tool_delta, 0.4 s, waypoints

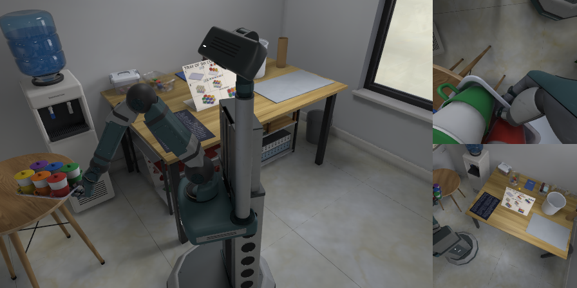R -648 866 960, -96 23 17, 21 97 -13, 0, tips 15 41 124, 21 52 126, 5 52 126. Base. Camera 1678, -2 56 83, 100 4 0

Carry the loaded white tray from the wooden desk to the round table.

R501499500501500500500t502530484i497473485m500488493 B577498473
